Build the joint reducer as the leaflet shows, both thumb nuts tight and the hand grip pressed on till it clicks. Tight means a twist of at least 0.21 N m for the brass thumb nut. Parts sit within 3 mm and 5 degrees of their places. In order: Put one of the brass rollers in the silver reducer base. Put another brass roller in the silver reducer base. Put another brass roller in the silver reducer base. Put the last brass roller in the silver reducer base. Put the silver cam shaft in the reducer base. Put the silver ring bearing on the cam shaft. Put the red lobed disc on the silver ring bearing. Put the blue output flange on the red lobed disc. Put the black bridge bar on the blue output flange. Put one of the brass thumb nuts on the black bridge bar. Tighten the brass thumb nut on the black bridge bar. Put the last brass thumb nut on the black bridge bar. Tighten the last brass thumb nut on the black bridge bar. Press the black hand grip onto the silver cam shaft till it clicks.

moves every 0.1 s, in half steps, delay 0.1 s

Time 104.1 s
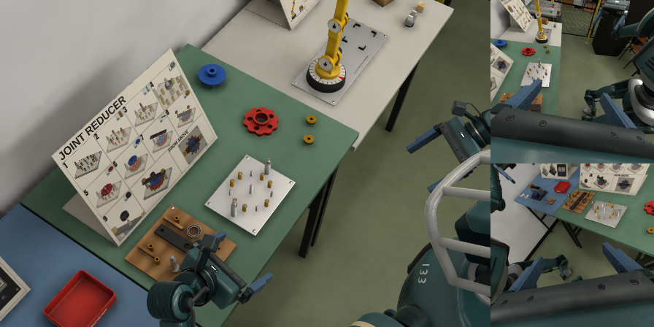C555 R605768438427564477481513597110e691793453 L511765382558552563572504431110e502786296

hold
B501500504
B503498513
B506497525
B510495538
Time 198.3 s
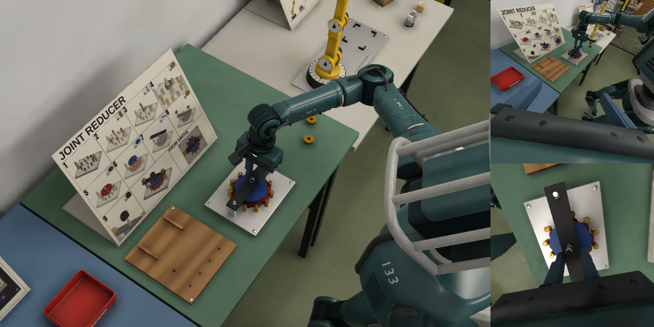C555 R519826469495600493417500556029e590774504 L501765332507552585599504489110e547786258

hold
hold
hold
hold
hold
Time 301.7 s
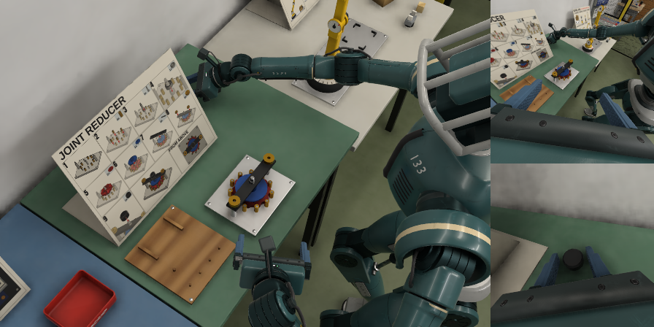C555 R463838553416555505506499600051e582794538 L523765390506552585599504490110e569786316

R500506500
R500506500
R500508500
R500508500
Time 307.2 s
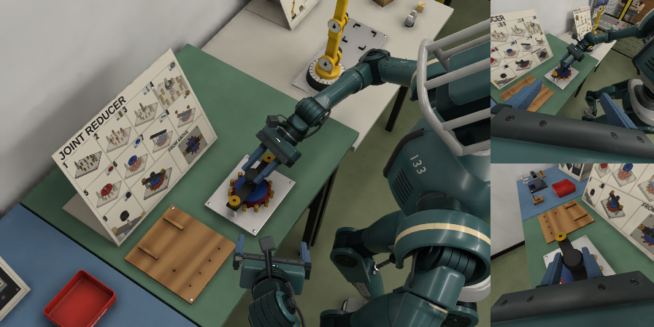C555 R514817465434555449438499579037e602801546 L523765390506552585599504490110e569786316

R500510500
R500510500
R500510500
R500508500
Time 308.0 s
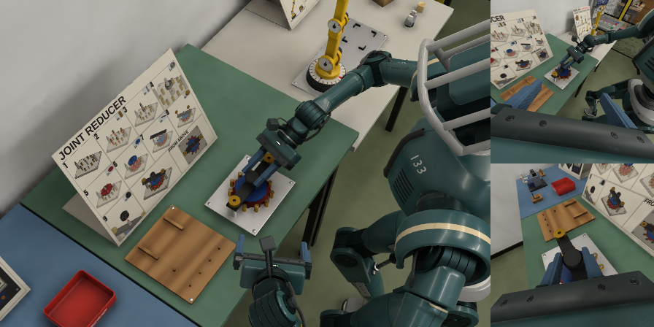C555 R515820465434554449438499579037e603802546 L524765390506552585599504490110e569786316

R498500499500500500500
hold
hold
hold
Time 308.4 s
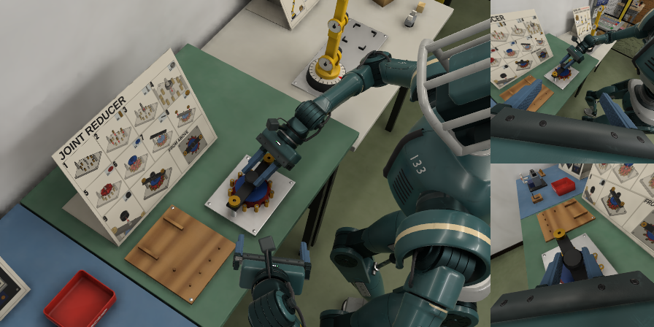C555 R515820465434554449438499579037e603802546 L523765390507552585599504490110e569786316

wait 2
R498502499500500500514
R498502499498500499508
hold
R500500500500500500500
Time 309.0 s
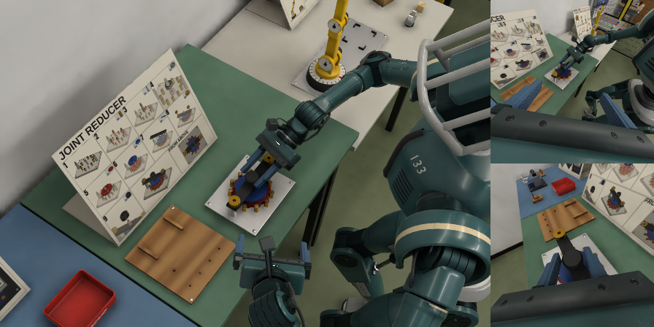C555 R514820465434554448438500579045e603802545 L523765390506552585599504490110e569786316

R502498501
R500482500
R500462500
R503446508
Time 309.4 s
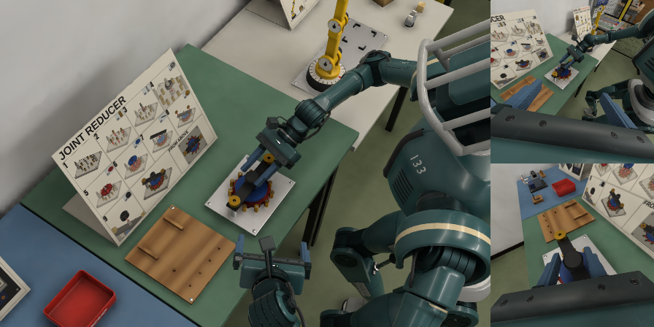C555 R514817465434554448438499579045e603802546 L523765390507552585599504490110e569786316

R506440520
R511444540
R516454557
R519466570
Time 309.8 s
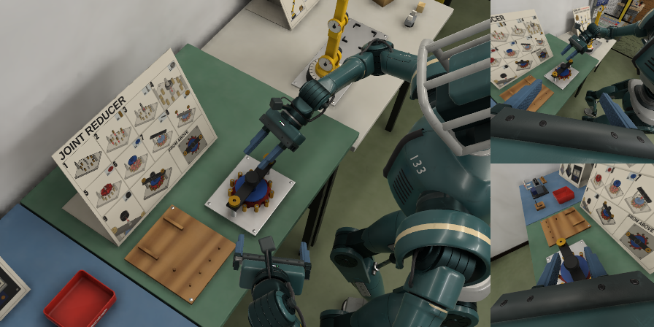C555 R517805471434555448438499579045e602796550 L523765390507552585599504490110e569786316

R521474575
R519486565
R515498555
R510510537
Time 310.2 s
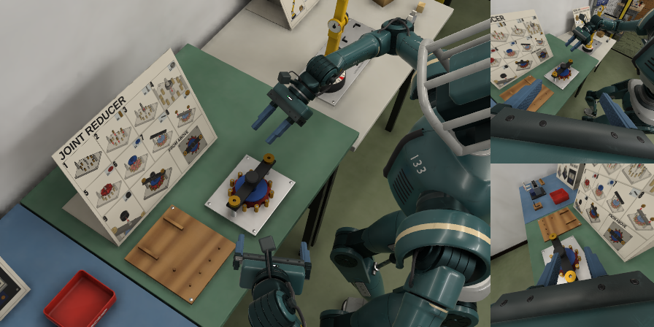C555 R521800486434554448438499578045e614785560 L523765390507552585599504490110e569786316

R506520520
R503520508
hold
hold
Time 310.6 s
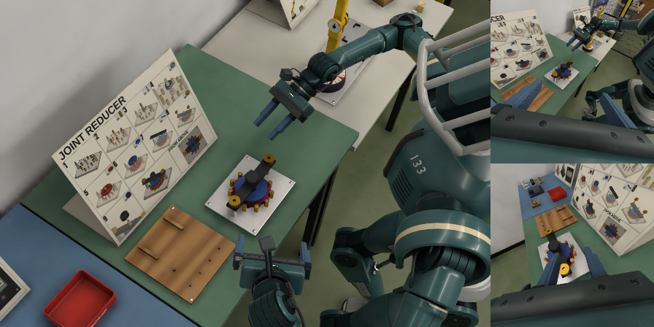C555 R522803490434554448438499578045e619782562 L523765390507552585599504490110e569786316

hold
hold
hold
hold
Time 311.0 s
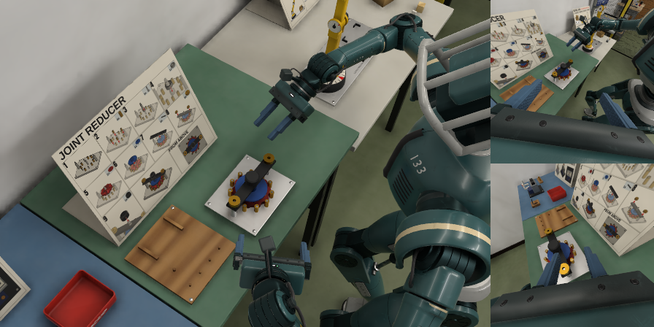C555 R522803490434554448438499578045e619782562 L523765390507552585599504490110e569786316

hold
hold
hold
hold
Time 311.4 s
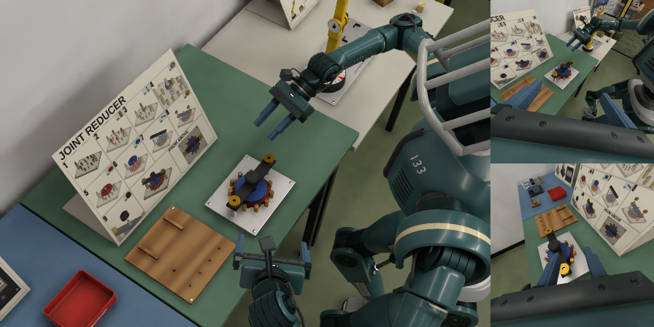C555 R522803490434554448438499578045e619782562 L523765390506552585599504490110e569786316

done
